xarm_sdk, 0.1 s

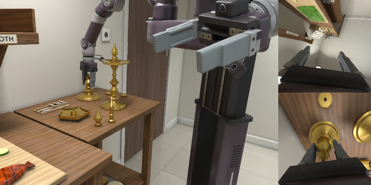R 331 -545 88, 1 0 -100, -55 83 -1, 55. L 293 428 376, 94 13 -31, -18 98 -13, 94. Base. Camera 447 713 403, -31 -91 -28, -95 30 5
right.set_servo_cartesian([331.4, -545.2, 87.6, -179.5, 0.4, -146.3])
right.set_gripper_position(498)
left.set_servo_cartesian([293.4, 427.8, 376.4, -157.9, 70.5, -148.9])
left.set_gripper_position(850)
base.move(0.0, 0.0, 0.0)

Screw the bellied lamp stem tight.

right.set_servo_cartesian([331.3, -545.5, 87.8, -179.3, 0.2, -120.7])
left.set_servo_cartesian([293.3, 427.7, 376.5, -157.7, 70.5, -148.6])
